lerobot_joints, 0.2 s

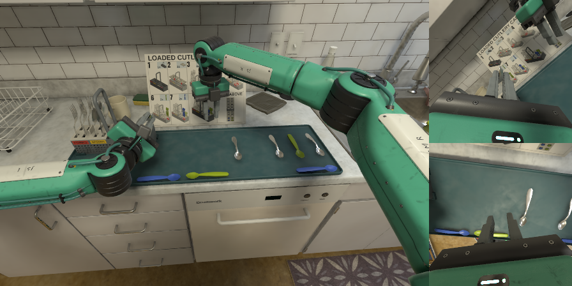R joints 96 10 -90 60 -86 94 34, 720 -25 1063, 0 0 -100, 30 -96 0, 26. L joints 82 52 -96 131 -14 -70 -136, 624 158 1121, 98 -18 -1, -12 -61 -78, 9. Torso joints 647. Base. Head -3 41. Camera 141 -3 1446, 75 -4 -66, -6 -100 0
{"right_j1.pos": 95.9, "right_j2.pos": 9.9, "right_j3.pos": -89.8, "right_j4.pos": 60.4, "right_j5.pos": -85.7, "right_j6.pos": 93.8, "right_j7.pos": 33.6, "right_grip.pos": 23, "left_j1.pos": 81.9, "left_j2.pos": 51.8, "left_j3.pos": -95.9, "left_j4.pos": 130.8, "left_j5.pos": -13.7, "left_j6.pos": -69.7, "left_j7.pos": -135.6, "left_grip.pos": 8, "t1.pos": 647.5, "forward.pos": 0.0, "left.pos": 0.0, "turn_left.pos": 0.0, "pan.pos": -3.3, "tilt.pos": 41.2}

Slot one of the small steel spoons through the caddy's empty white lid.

{"right_j1.pos": 93.4, "right_j2.pos": 16.4, "right_j3.pos": -91.2, "right_j4.pos": 66.7, "right_j5.pos": -87.5, "right_j6.pos": 90.8, "right_j7.pos": 41.1, "right_grip.pos": 23, "left_j1.pos": 81.8, "left_j2.pos": 53.1, "left_j3.pos": -91.7, "left_j4.pos": 130.5, "left_j5.pos": -6.4, "left_j6.pos": -73.3, "left_j7.pos": -126.8, "left_grip.pos": 0, "t1.pos": 646.1, "forward.pos": -0.1, "left.pos": 0.1, "turn_left.pos": 0.0, "pan.pos": -3.2, "tilt.pos": 41.2}
